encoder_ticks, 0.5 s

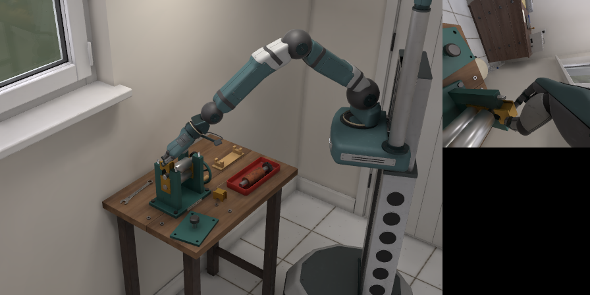R joints -27 45 88 -3 -51, 696 311 200, 53 -25 -81, 41 91 -1, 12, tips 15 28 124, 15 64 125, 7 45 63. Torso joints 658. Base. Camera 168 1896 1266, 18 -84 -52, -98 -21 0
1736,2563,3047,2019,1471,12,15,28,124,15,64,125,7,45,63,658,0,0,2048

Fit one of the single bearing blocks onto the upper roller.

1737,2593,3039,1998,1484,0,17,55,113,20,36,114,7,45,63,658,0,0,2048
